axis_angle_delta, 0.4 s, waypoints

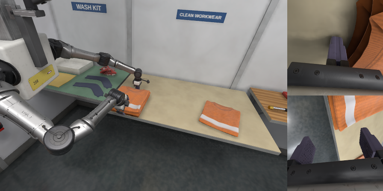R 543 16 971, 13 56 -82, 18 80 57, 94. L 604 481 818, 0 -1 -100, -24 -97 1, 0. Base. Camera 668 -698 1555, 0 82 -57, 100 3 5

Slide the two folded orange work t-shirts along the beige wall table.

right position: 0.1 0.0 0.0
left position: 0.1 -0.1 0.0; rotation: -0.99 0.05 -0.11 0.1
base: -0.1 -0.3 0.0
